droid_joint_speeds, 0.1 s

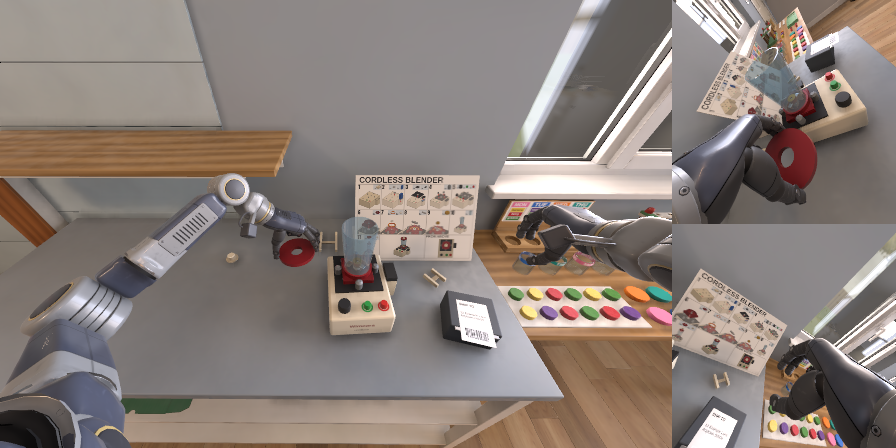R joints 88 98 -73 120 66 -58 50, 483 -322 332, 33 -2 -94, 94 -10 33, 38, tips 15 20 124, 24 74 126, 6 74 125, -10 40 66, -22 39 60. L joints 45 73 -70 77 92 -75 -40, 558 168 187, 1 -2 -100, -41 91 -2, 91, tips 15 5 124, 24 -101 125, 6 -102 125, -10 -43 56, -22 -41 51. Torso joints 605. Base. Head 6 39. Camera 119 9 656, 77 9 -64, 11 -99 0

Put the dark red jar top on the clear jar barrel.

[0.00, -0.01, -0.02, 0.01, -0.02, 0.01, 0.01, 0.60, 0.000, 0.000, 0.000, 0.000, 0.000, 0.000, 0.000, 0.000, 0.000, 0.000, 0.000, 0.000, 0.000, 0.000, 0.000, -0.14, 0.39, 0.19, 0.20, 0.21, -0.19, 0.43, 0.20, 0.000, 0.000, 0.000, 0.000, 0.000, 0.000, 0.000, 0.000, 0.000, 0.000, 0.000, 0.000, 0.000, 0.000, 0.000, 0.005, 0.000, 0.000, 0.00, 0.00, 0.00]
